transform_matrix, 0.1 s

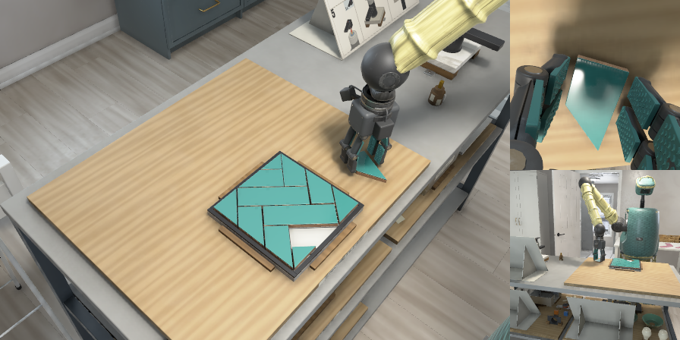R 573 -303 907, 0 0 -100, -41 -91 0, 56. Base. Camera 244 398 1675, 45 -49 -74, -72 -69 2
matrix: 0.913 -0.407 -0.003 0.573 -0.407 -0.913 0.003 -0.303 -0.004 -0.002 -1.000 0.907; gripper: 0.056
base: 0.000 0.000 0.000

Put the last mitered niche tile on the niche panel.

matrix: 0.913 -0.407 -0.002 0.573 -0.407 -0.913 0.003 -0.303 -0.003 -0.003 -1.000 0.904
